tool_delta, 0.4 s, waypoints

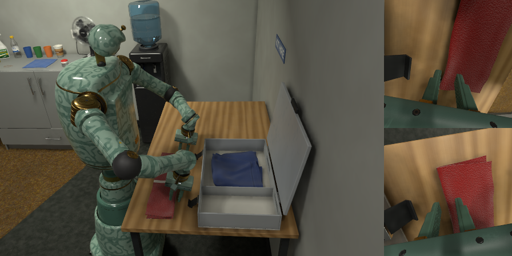R -116 933 977, -25 97 1, -97 -26 6, 27. L -91 935 1314, -24 97 2, -97 -24 6, 25. Base. Camera 997, -2 52 86, 100 5 0

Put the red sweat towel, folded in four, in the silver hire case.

R483513483507503479506 L484507471509502487503 B500500500
